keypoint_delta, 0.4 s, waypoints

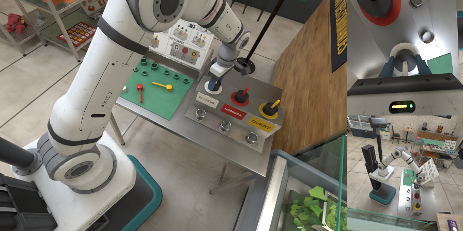R 228 533 494, 0 100 -1, -70 0 -71, 50. Base. Camera 687, 7 85 52, 100 -9 0

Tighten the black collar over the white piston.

R497500502511500441490501559 B500500500
